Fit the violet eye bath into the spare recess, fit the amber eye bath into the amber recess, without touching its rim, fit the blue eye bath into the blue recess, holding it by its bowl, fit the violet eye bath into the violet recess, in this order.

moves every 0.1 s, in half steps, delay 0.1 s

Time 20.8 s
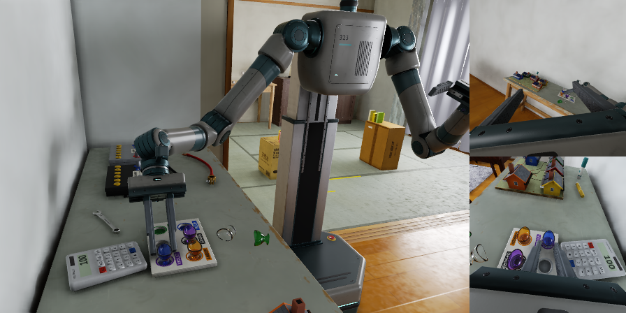C519 R468601397523569431405500469032e487561521 L646524454424507435439457567128e702578560

R502498504500500500497
R501496502
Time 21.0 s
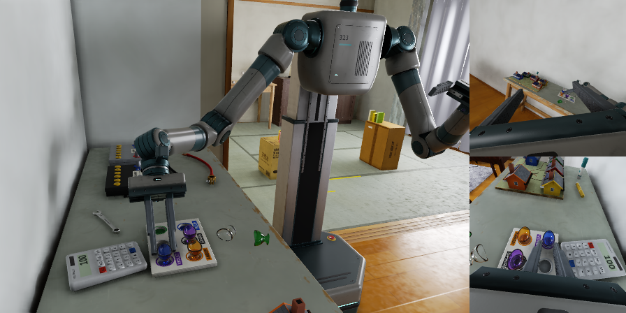C519 R469601397523569431405500469028e487561521 L646524454424507435439457567128e702578560

hold
R501496502500500500496
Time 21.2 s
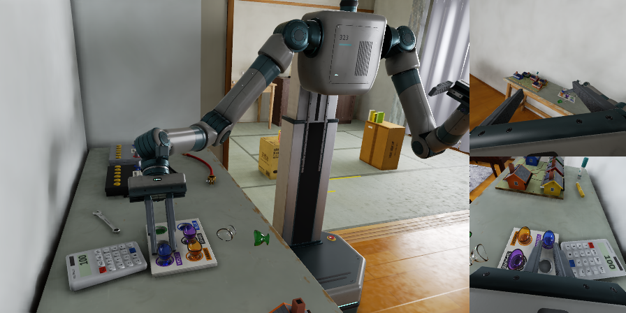C519 R468601397523569432405500469028e487561521 L646524454424507435439457567128e702578560

R501496502500500500509
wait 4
R501478502
R502456506
